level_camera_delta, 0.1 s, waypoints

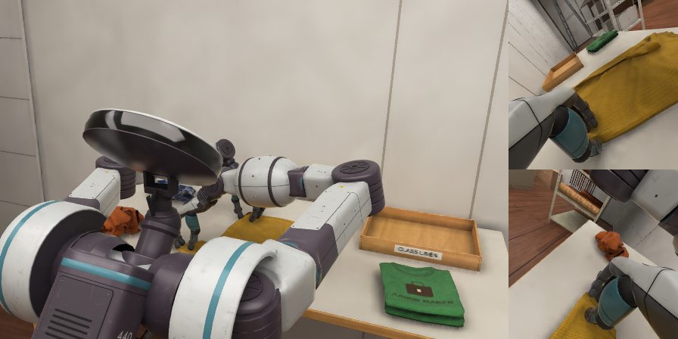R -205 665 1331, 1 100 1, -90 0 43, 22, tips 21 37 154, 30 80 155, 5 79 155. L -11 666 1570, 1 100 0, -93 0 38, 25, tips 21 -35 153, 30 -80 154, 6 -80 154. Base. Camera 1487, 1 30 96, 100 -3 0

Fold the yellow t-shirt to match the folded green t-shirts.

R503504499498500500491t500505500i500494500m500495500 L503504499500499501493t500497500i500504500m500505500 B500500500
